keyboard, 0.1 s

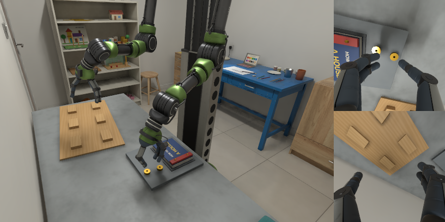R -378 388 875, -9 98 -17, 96 5 -26, 122, tips 0 -70 146, 12 69 147, -12 69 147. L -49 533 606, 0 100 0, -76 0 -65, 41, tips 0 29 145, 12 -29 146, -12 -28 146. Base. Camera 611, 1 46 89, 100 -2 0

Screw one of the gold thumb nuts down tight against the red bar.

R> x1 L> a3 f7 s2 x4 middle 0 1 0
